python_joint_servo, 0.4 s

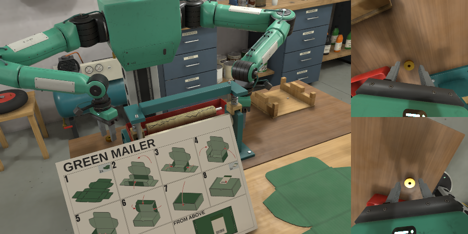R joints 82 64 -105 133 -108 77 -47, 394 -267 809, 0 -1 -100, -88 -48 0, 50. L joints 83 49 -100 108 81 -77 122, 544 233 809, 0 0 -100, 88 -47 0, 52. Torso joints 581. Base. Camera 1369 -317 1420, -82 28 -51, 36 93 -8
right.servo_j([1.439, 1.114, -1.837, 2.327, -1.893, 1.342, -0.816])
right.gripper.move(0.050)
left.servo_j([1.447, 0.850, -1.737, 1.881, 1.409, -1.347, 2.135])
left.gripper.move(0.052)
torso.move(0.581)
base.move(0.000, 0.000, 0.000)

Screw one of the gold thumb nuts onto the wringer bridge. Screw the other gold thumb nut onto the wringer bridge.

right.servo_j([1.412, 1.107, -1.848, 2.315, -1.926, 1.322, -0.811])
left.servo_j([1.424, 0.844, -1.743, 1.870, 1.388, -1.328, 2.136])
